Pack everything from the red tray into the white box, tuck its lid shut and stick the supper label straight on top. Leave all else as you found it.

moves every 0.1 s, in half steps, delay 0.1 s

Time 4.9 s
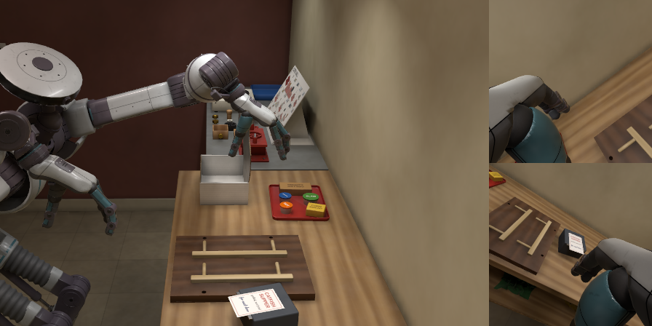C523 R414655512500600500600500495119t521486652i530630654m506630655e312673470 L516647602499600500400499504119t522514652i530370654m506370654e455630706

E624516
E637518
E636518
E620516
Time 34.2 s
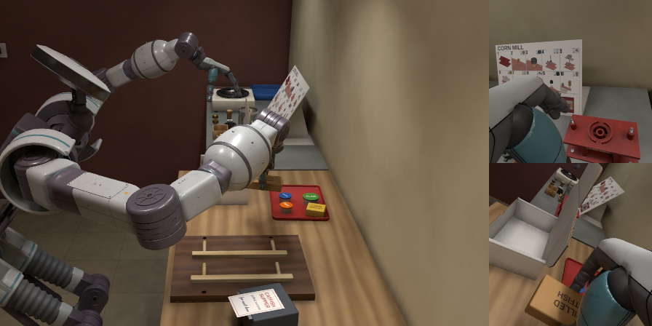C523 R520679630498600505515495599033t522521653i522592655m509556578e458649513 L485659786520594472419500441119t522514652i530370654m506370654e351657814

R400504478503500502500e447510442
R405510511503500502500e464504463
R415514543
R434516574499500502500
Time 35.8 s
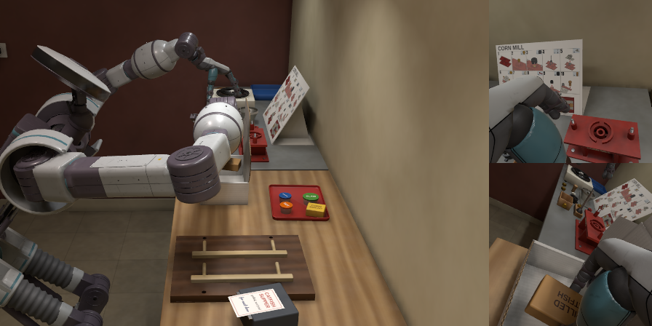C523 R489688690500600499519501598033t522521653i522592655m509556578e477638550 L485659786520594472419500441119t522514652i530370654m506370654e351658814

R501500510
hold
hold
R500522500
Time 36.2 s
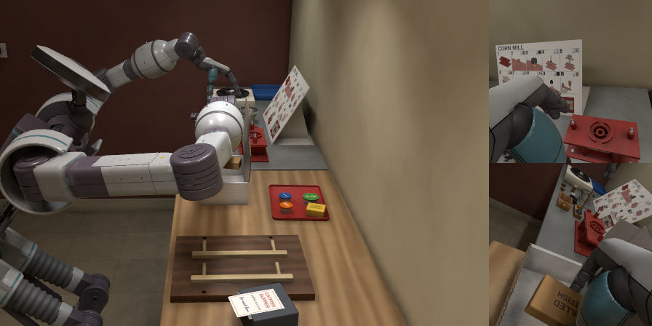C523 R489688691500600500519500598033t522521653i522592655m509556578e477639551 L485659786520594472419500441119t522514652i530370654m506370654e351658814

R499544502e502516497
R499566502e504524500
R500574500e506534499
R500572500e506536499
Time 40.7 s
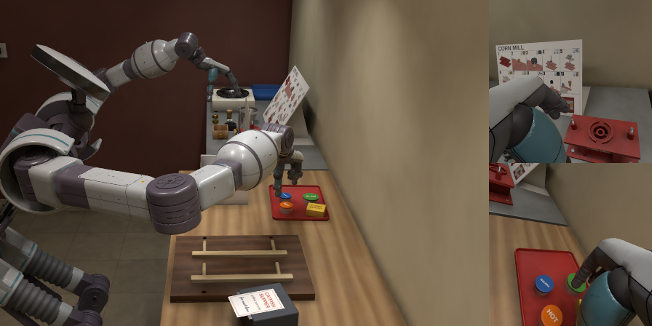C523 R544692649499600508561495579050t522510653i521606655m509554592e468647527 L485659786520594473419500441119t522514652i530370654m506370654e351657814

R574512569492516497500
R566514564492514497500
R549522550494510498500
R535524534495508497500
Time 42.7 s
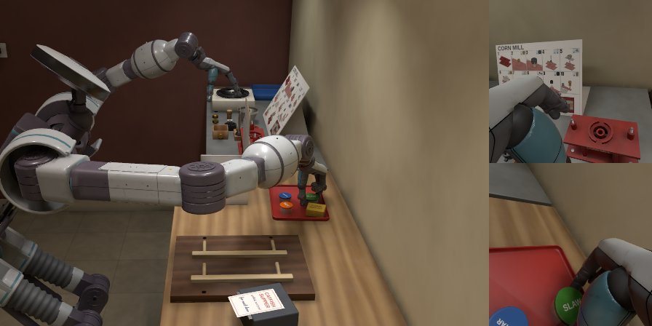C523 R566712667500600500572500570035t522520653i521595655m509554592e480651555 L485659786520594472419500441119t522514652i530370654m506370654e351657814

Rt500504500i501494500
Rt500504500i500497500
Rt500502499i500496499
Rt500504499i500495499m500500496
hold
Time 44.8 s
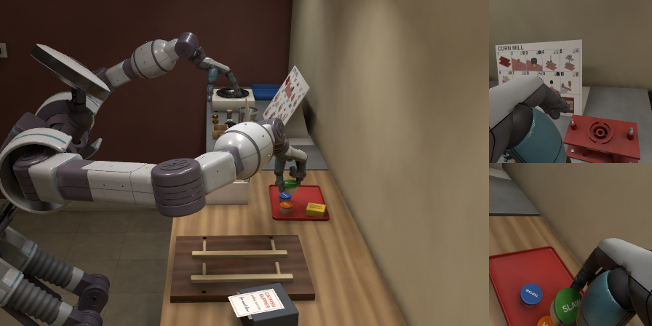C523 R543692650503600506582494557030t522522653i522591655m509555583e467639528 L485659786520594472419500441119t522514652i530370654m506370654e351657814

R413476447504514500500e447488428
R410476452504514500500e447486435
R408476455504514500500e448490440
R406476458503512499500e449492446
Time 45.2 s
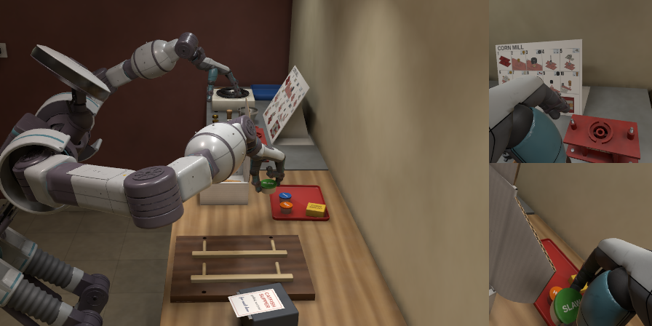C523 R524687639505599510588491547030t522522653i522591655m509555583e455637512 L485659786520594472419500441119t522514652i530370654m506370654e351657814

R403478466501512498500e454490454
R403482481500514500500e467488470
R411484517499516502500e500474507
R422492552498518503500e535462549
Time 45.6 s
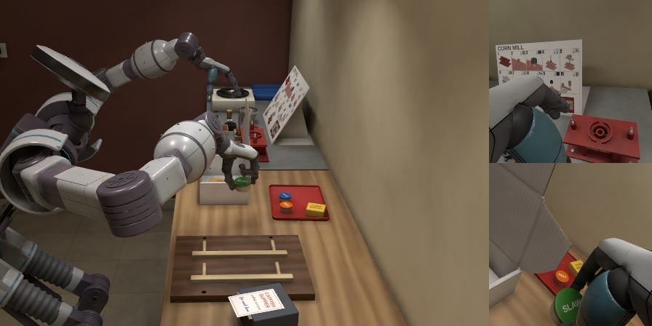C523 R504682632508599512592488538030t522522653i522591655m509555583e445636502 L485659786520594472419500441119t522514652i530370654m506370654e351657814

R442500584497518505500e564454586
R461506598495518504500e576452611
R474508604495516504500e575454627
R480510606495514504500e568460634
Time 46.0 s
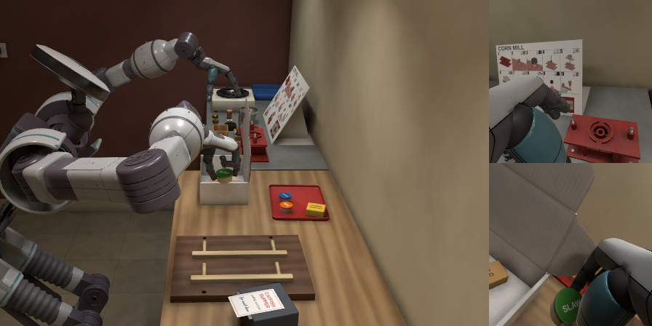C523 R490682650508599509597490524030t522522653i522591655m509555583e461625525 L485659786520594472419500441119t522514652i530370654m506370654e351657814

R485510605495514504500e560466636
R488510604495514504500e550472637
R492510604497514505500e540478637
R494512606497512505500e533488633
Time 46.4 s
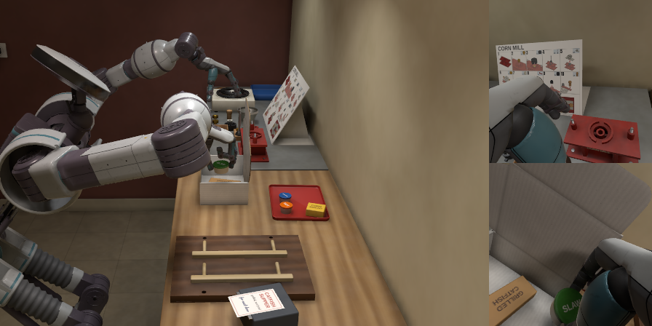C523 R487684669506600505599494515030t522522653i522591655m509555583e470619547 L485659786520594473419500441119t522514652i530370654m506370654e351657814

R497512605496512502500e526490630
R498514603496512502500e518494628
R500512597498512503500e510498618
R500510588498510503500e505502603
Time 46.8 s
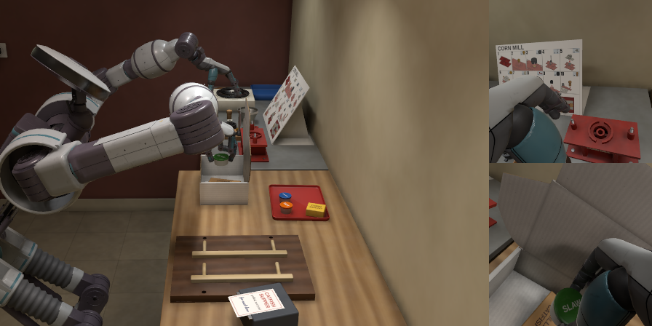C523 R487687692503600502600497505030t522522653i522591655m509555583e476617576 L485659786520594472419500441119t522514652i530370654m506370654e351657814

R501508572499508502500e501504584
R500506555499506502500
R501504529
hold
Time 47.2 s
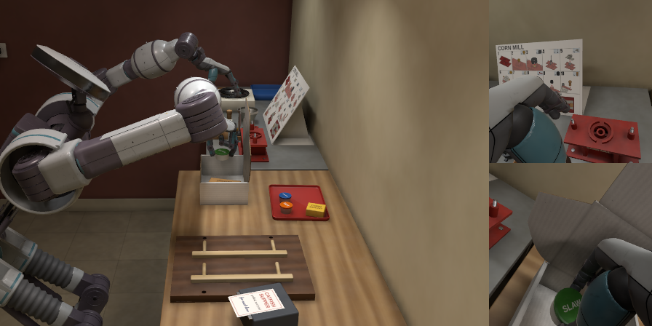C523 R487689708500600499600500498030t522522653i522591655m509555583e477618595 L485659786520594472419500441119t522514652i530370654m506370654e351657814

hold
hold
R500522500
R501546503
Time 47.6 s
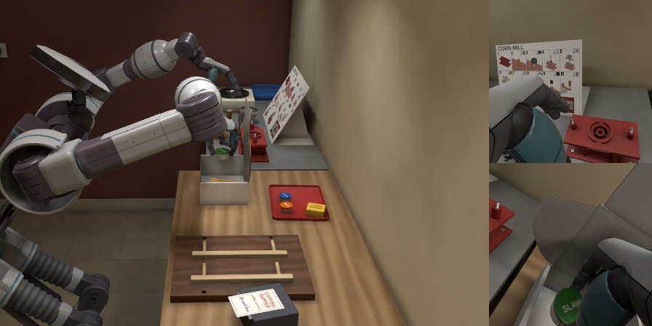C523 R487689709500600500600500498030t522522653i522591655m509555583e477618596 L485659786520594472419500441119t522514652i530370654m506370654e351657814

R502568501e511532509
R502574501e510530511
R498572499
R498558499
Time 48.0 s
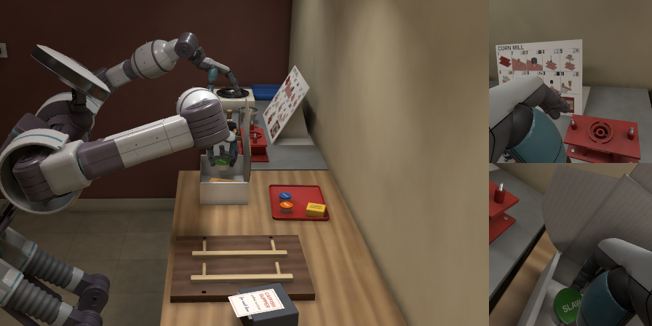C523 R487702709500600499600500498030t522522653i522591655m509555583e479624598 L485659786520594472419500441119t522514652i530370654m506370654e351657814

R500544500
R500530500
R500516500
hold
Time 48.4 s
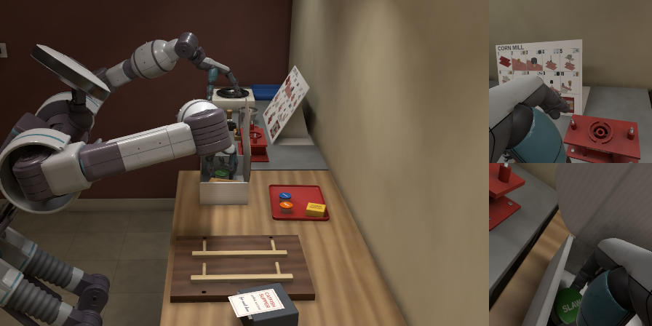C523 R487712709500600500600500498030t522522653i522591655m509555583e481630599 L485659786520594472419500441119t522514652i530370654m506370654e351657814

hold
R500500500
Rt500504499i501496499
Rt500501500i500499500
R500498500t500499500i500501500
hold
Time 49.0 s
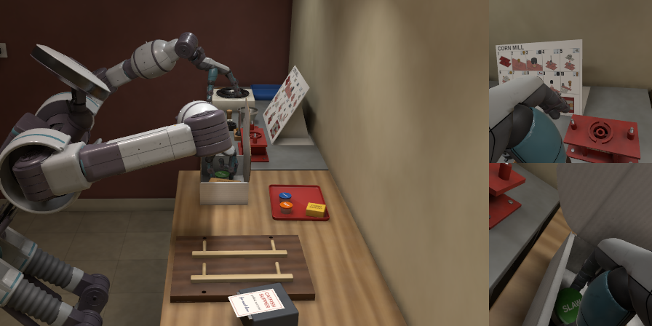C523 R487713709500600500600500498031t522522653i522591655m509555583e481631599 L485659786520594472419500441119t522514652i530370654m506370654e351657814

Rt500499500i500501500
Rt500499500i500501500
Rt500497500i499503500
R500498500t500494500i499507500m500500503
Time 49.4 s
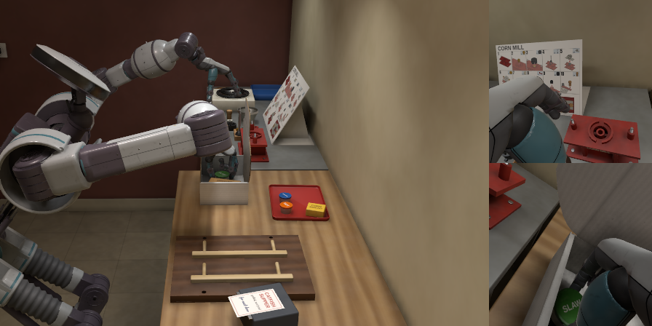C523 R487712710500600500600500498033t521520653i522593655m509555583e481631599 L485659786520594472419500441119t522514652i530370654m506370654e351657814

R500492500t500492500i500510500m500500506
R500472496t500490500i500511500m500500507e493476496
R499450490t500491500i500509500m500500505
R496430473501502498500m500500503
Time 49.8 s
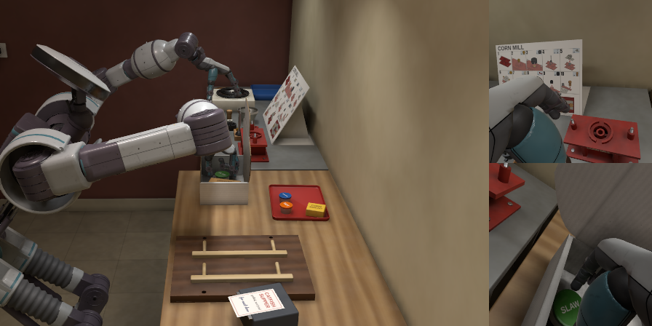C523 R487708709500600500600500498049t521510654i521605655m509554590e480627597 L485659786520594472419500441119t522514652i530370654m506370654e351657814

R494422454503504499500t500498500m500500502
R493426429506506499500e488458423
R492440412506506499500e486464408
R494456401506506499500e484474395
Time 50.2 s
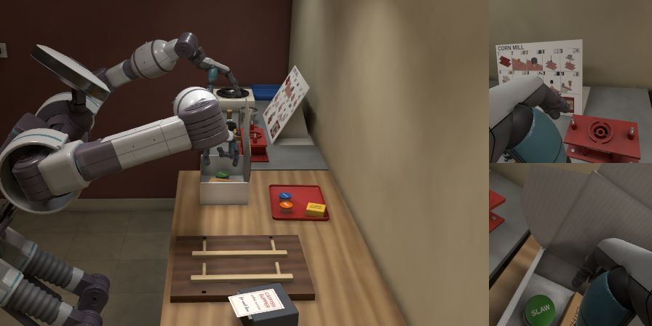C523 R486694700502600502600499496054t521507653i521608655m509554592e478620587 L485659786520594472419500441119t522514652i530370654m506370654e351657814

R496470395506506499500
R498480392506508499500
R502488390504508500500e475504384
R506494390504506500500e469508382
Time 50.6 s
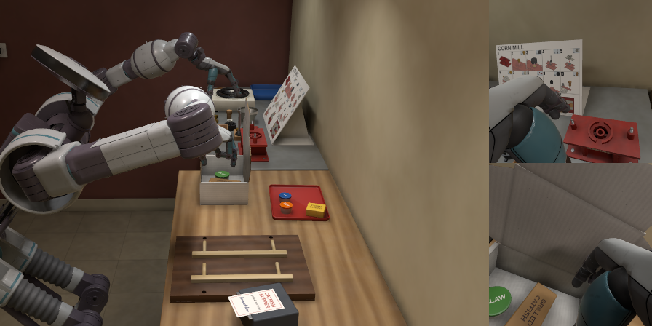C523 R485687678504600507600497491054t521507653i521608655m509554592e474618563 L485659786520594472419500441119t522514652i530370654m506370654e351657814

R511498391504506500500e463516379
R520502391504506500500e459526379
R532504395504504500500e452532382
R552504408504502500500e452534393
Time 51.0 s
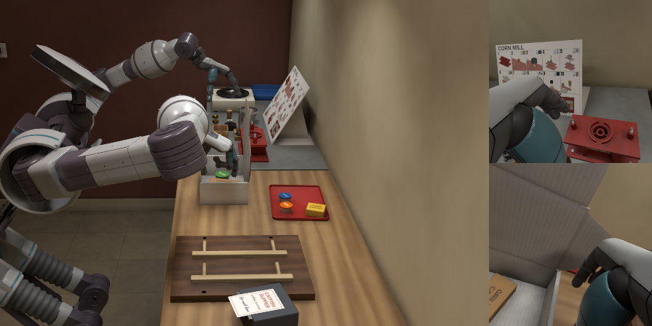C523 R487686654505599511599497486054t521507653i521608655m509554592e466621537 L485659786520594472419500441119t522514652i530370654m506370654e351657814

R570504421503500502500e456534413
R588504445e473532442
R600504467501498503500e490526475
R607506488498496503500e508518503
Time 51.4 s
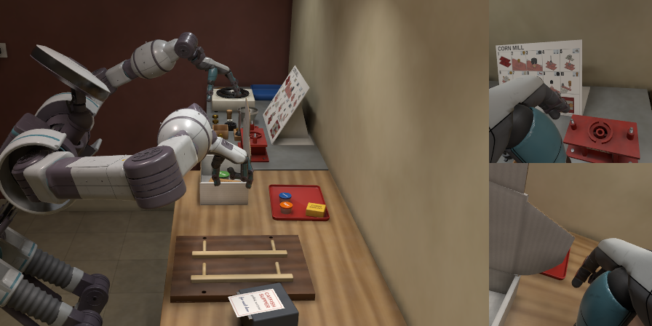C523 R501686637503599514599499486054t521507653i521608655m509554592e457628518 L485659786520594472419500441119t522514652i530370654m506370654e351657814

R609508504496496502500e522510526
R609508515494496501500e530506538
R607508521496496500500e534504550
R606512528494498498500e537504557
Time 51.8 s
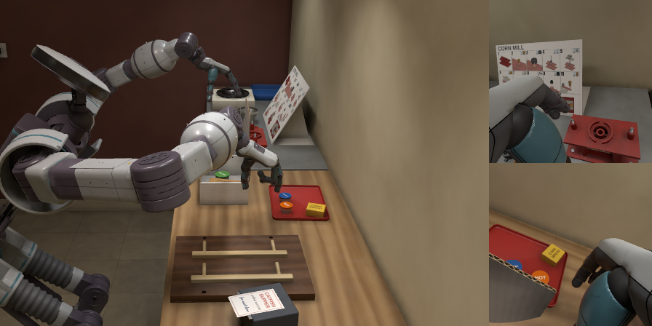C523 R524688636499599512599502489054t521507653i521608655m509554592e461631522 L485659786520594472419500441119t522514652i530370654m506370654e351657814

R606512530492498497500e541506566
R604512534492498497500e541504574
R600516536492500497500e540508578
R594520534492500497500e535510575
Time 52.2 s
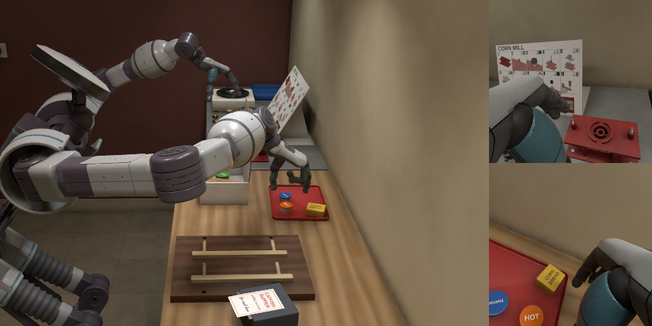C523 R550691642498600506600502491054t521507653i521608655m509554592e471633539 L485659786520594472419500441119t522514652i530370654m506370654e351657814

R584524532492500497500e530510572
R564528527493500496500
R544526521496500495500
R520516513498500496500
